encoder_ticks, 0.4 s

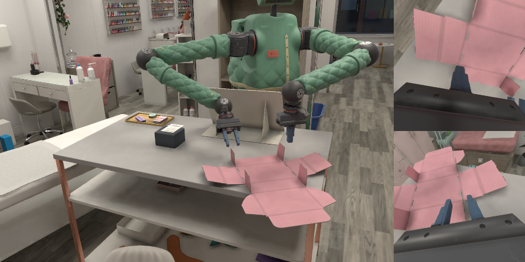R joints 79 84 -108 126 9 -46 88, 675 -494 96, 81 -7 -58, -9 -100 0, 36. L joints 88 -1 -100 73 91 -80 69, 785 -278 126, 0 0 -100, -10 -100 0, 0. Torso joints 723. Base. Camera 1911 -952 671, -91 22 -36, 25 97 -4
2947,3008,820,3486,2149,1521,3050,36,3050,2031,913,2879,3078,1140,2835,0,723,0,0,2048

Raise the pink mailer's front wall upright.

2895,2980,815,3457,2067,1520,3121,36,3050,2031,913,2879,3078,1140,2835,0,723,0,0,2048
